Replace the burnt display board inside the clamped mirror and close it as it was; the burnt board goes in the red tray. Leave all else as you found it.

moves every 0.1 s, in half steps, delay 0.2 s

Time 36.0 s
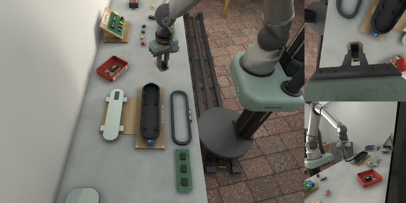C554 R510659413500600500410500456021e583547415

R487502469500424500500
R487500469500424500500
R487500469500426500500
R487500469500424500500
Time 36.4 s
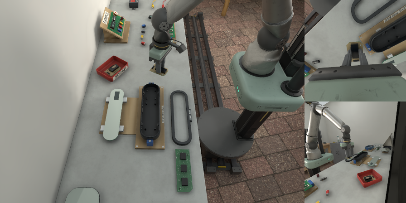C554 R506659405500600500456500410021e580548415

R487500469498424500500
R489500470498426500500
R487500469500426500500
R487500469500424502500
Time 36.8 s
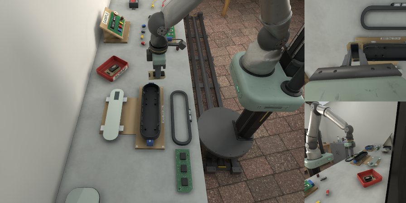C554 R504659400500600500506500400021e577550416

R487500469500424502500
R489500470500426500500
R487500469500424500500
R487500469500424500500
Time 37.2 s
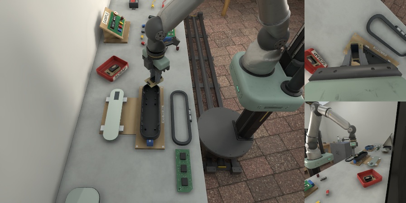C554 R501659392500600500566500425021e574552417

R487500469500426500500
R489508472500432502500
R492516478500442500500
R495518485498462500500
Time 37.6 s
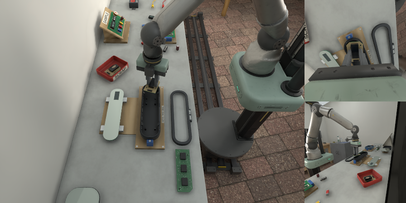C554 R498659385500600500596500473021e570554418

R497520491498482500500
R498512498500494500500
hold
hold
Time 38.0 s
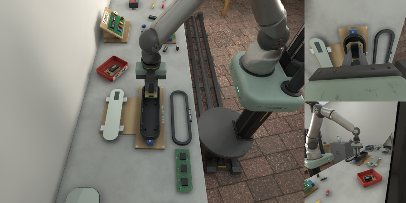C554 R497663382500600499600499498021e566557418

hold
R500504498
R500508498502500502500
R500512498
R500514500500500500500
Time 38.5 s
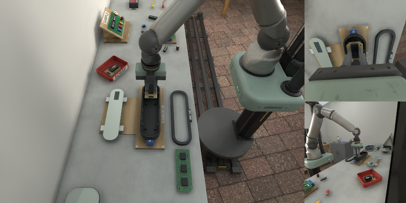C554 R497663382500600499600500498021e565558418

R500518500
R500520500
R500516498
R500512500
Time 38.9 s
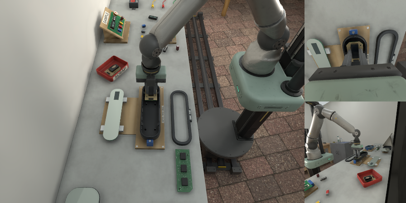C554 R497667382500600500600500498021e564559417

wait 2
R500506500
R500502500
R500498500
R500496500
R500496502
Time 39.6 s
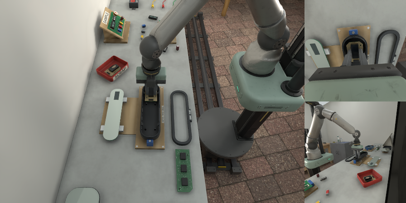C554 R497668382500600500600500498021e563559417

R501498504
hold
hold
R500502500
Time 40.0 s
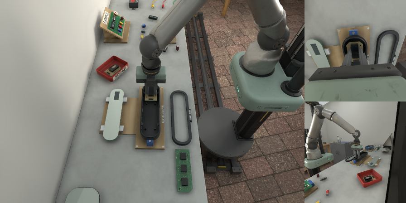C554 R497668382500600500600500498021e564559418

R500506500
R500508500
R500508500
R500506500
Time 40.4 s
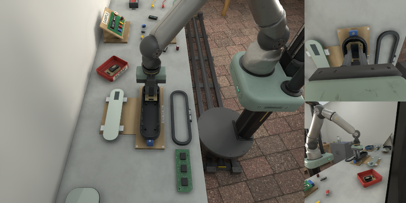C554 R497669382500600500600500498021e564559417

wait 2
R500510500
R500516500
R500524500
R500530500
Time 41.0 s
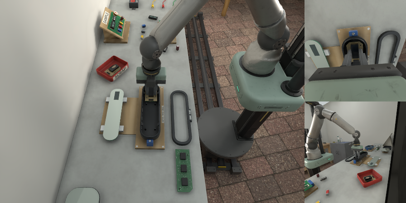C554 R497669382499600500600500498021e563559417

R500532500
R500536500
hold
R500532500
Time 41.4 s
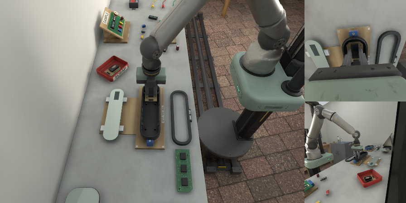C554 R497670382499600500600501498021e563560417

R502522500
R502510500
R502502500
R502496500
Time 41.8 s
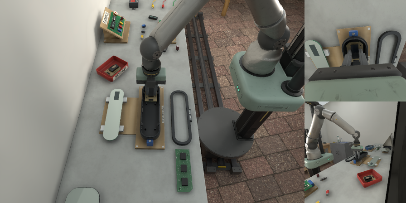C554 R497670382499600500600501498021e563560417

R502494500
hold
hold
R502494500500500500510
R502494500500500500507
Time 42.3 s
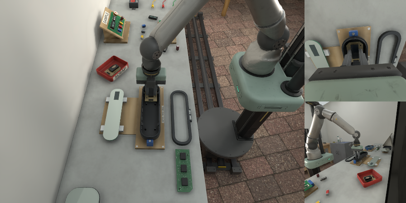C554 R497670382499600500600501498021e563559417

hold
hold
R498494500
R498482500
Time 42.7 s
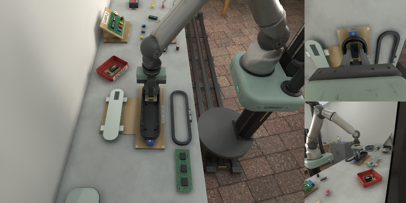C554 R497669382499600500600501498028e563559417

R500472498500502500500
R503468496502506500500
R506470489504516499500
R510480475509534497500
